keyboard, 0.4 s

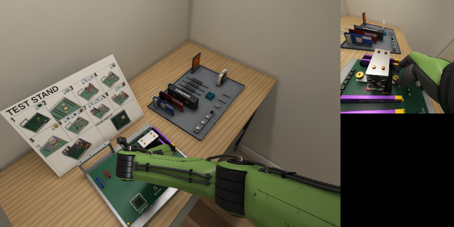R -46 673 335, -11 96 27, 90 -2 43, 0, tips 6 37 125, 24 58 126, 6 45 70, -10 41 63. Base. Camera 730, 0 78 63, 100 0 0

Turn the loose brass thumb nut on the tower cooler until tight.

> thumb 2 1 -2 index -4 0 -1
